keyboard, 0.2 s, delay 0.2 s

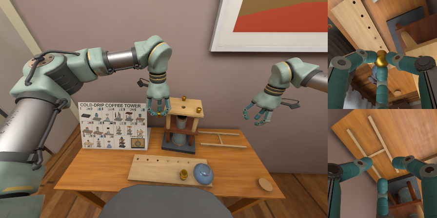R 447 378 394, 1 100 -1, -88 0 -47, 35, tips 0 -26 146, 22 13 147, -22 13 146. L -21 313 371, 0 100 0, 3 0 100, 15, tips 0 14 145, 15 -9 145, -13 -8 145. Base. Camera 645, 0 62 78, 100 0 0

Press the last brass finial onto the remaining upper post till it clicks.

L> d11 f3 w14 z17
